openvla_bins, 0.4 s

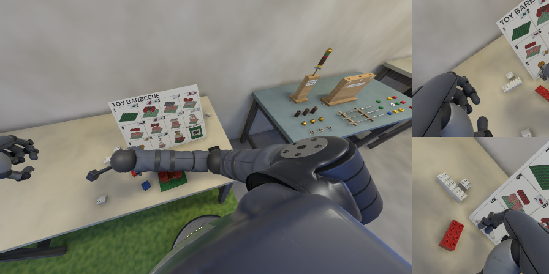R -313 125 620, 1 60 80, -53 -67 51, 83, tips 15 -2 124, 24 96 126, 6 95 125, -10 40 65, -21 39 59. L -446 74 358, 0 60 80, 40 73 -55, 12, tips 18 -28 106, 17 -66 108, 6 -44 74, -10 -40 66, -22 -39 59. Base. Head -37 53. Camera 662, 0 -60 -80

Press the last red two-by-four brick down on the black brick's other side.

94 137 151 127 119 119 221 128 128 128 128 128 128 128 128 128 128 128 129 128 128 128 128 128 128 128 128 128 32 128 128 128 128 128 128 128 128 128 128 128 128 128 128 128 128 128 128 128 128
